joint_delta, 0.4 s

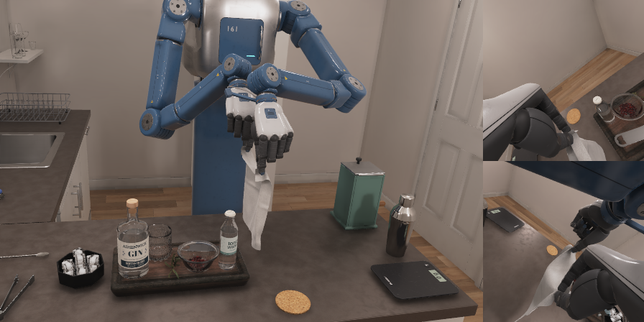R joints 17 13 -37 130 -2 -106 38, 579 -53 324, 0 0 -100, 100 1 0, 0, tips 22 58 175, 23 79 176, 9 64 89, -14 61 80, -31 59 72. L joints 56 16 -67 95 23 -88 65, 774 -53 321, 0 1 -100, -100 0 0, 0, tips 21 -54 177, 23 -74 179, 9 -64 89, -15 -61 80, -31 -59 72. Torso joints 746. Camera 1937 -421 797, -91 24 -35, 23 97 7

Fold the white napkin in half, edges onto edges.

R500500500500500500500501t500502500i500498500m500500501r500500500l501500501 Lt501490497i502510496m500501500r500500500l501500501
